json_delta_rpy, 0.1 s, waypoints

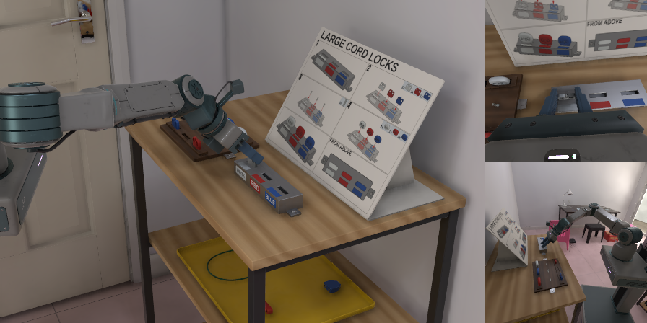R 651 -3 906, 65 25 -72, 37 -93 1, 33. Camera 521 -1349 1559, 7 89 -44, 100 -8 -1

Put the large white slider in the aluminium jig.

{"arm": {"position": {"x": 0.0, "y": 0.0, "z": -4.2}, "grip": 0.21}}
